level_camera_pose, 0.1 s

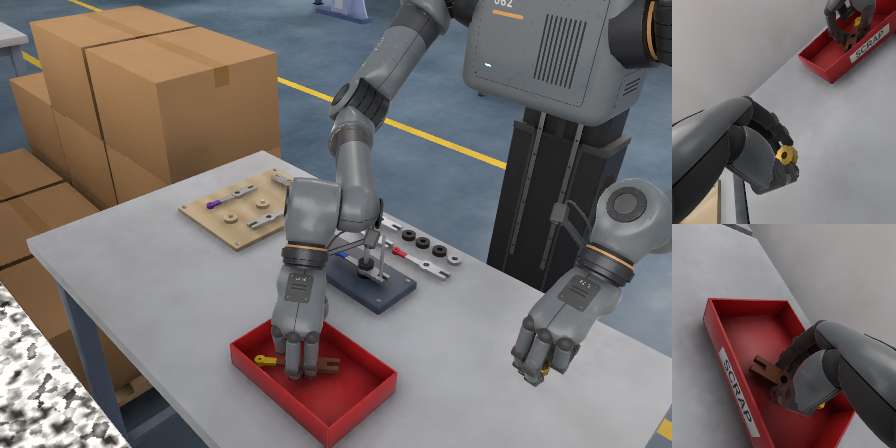R -28 600 567, 0 100 0, -18 0 -98, 18, tips 17 30 123, 25 64 124, 6 64 124, -14 43 57. L 272 544 516, -1 100 0, 76 1 65, 21, tips 16 -27 123, 25 -65 124, 6 -64 125, -14 -42 56. Base. Camera 619, 1 55 84, 100 -2 0
R493650392500600500482500402018t500500500i500500500m500500500r500500500 L568636379499600500576501565021t500500500i500500500m500500500r500500500 B500500500

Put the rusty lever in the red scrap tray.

R493650392500600500483500401018t500499500i500501500m500501500 L568636379499600500576501565006t502484495i500508498m499507497
